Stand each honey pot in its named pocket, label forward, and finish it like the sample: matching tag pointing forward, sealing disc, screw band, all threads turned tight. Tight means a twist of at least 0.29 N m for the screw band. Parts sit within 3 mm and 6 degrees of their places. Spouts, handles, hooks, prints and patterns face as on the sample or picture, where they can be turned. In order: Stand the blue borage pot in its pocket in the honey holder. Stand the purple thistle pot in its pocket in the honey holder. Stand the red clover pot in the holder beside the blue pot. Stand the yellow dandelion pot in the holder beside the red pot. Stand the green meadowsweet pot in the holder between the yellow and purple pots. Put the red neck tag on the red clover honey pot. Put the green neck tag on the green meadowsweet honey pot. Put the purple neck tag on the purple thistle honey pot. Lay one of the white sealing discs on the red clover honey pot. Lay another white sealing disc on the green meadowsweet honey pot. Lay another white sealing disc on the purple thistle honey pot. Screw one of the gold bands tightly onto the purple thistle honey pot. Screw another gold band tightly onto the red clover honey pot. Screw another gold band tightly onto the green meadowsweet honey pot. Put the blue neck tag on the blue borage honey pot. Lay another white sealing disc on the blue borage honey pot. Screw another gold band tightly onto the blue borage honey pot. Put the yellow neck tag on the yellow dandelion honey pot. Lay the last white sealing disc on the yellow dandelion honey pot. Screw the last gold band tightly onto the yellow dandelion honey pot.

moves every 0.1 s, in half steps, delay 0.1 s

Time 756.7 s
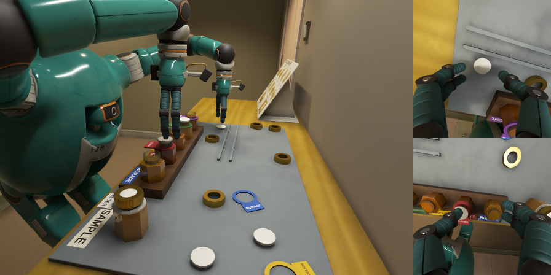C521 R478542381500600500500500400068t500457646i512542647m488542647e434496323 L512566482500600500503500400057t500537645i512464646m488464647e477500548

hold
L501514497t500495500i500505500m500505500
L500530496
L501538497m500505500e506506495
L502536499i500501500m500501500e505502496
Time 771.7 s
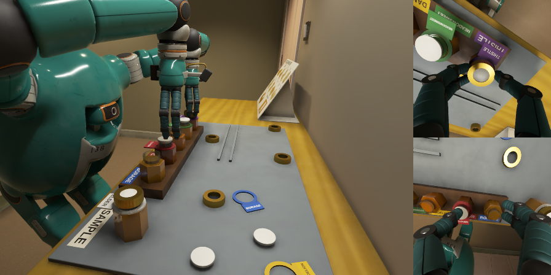C521 R478542381500600500500500400068t500457646i512542647m488542647e434496323 L482555462500600499482501598039t500528645i512473646m488472646e486502537

L500502500502518499500
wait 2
Lt500477492i500519494m500519494
Lt500492498i500507499m500507499
Lt500501500i500499500m500499500
Lt500502500i500498500m500498500
Lt500503500i500497500m500497500
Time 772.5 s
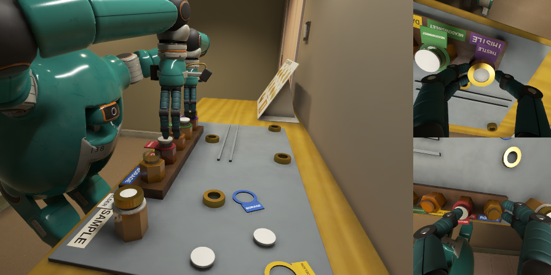C521 R478542381500600500500500400068t500457646i512542647m488542647e434496323 L482555462500600500497500600041t500529645i512472646m488471647e486502537

Lt500504500i500496500m500496500
Lt500504500i500496500m500496500
hold
L500498500500492500500m500499500
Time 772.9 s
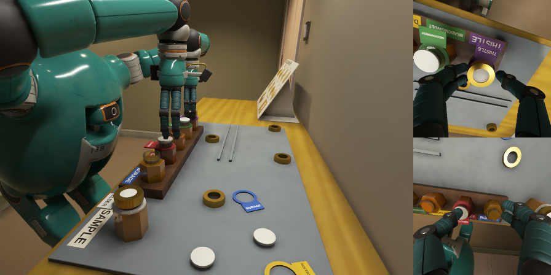C521 R478542381500600500500500400068t500457646i512542647m488542647e434496323 L482555462500600500497500600049t500533645i512468646m488467647e486502537

L500498500500454500500
L500500500500414500500
L499500498500396500500e496488502
L499500498499392498500
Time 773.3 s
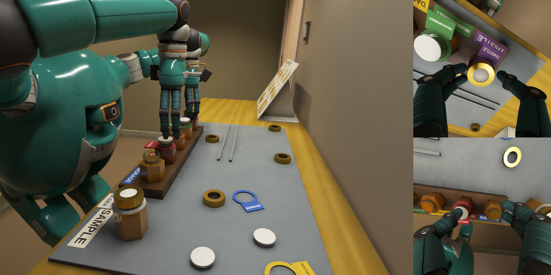C521 R478542381500600500500500400068t500457646i512542647m488542647e434496323 L482555462500600500465500594051t500534645i512466646m488466647e486501536

L499498498499392498500
L499500498500392500500e496488502
L499500498500392500500
L499500498499392498500
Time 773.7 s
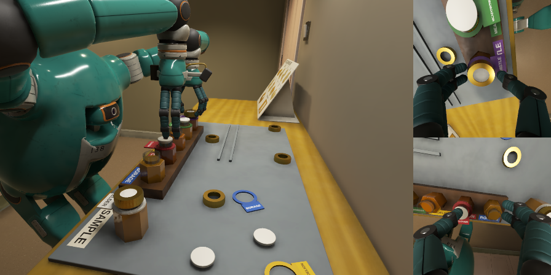C521 R478542381500600500500500400068t500457646i512542647m488542647e434496323 L482555462500600500408500540051t500534645i512466646m488466647e485499536

L500500500499392498500e496490500
L502500499500392500500
L502500499500390500500
L501500497499392498500e496488500
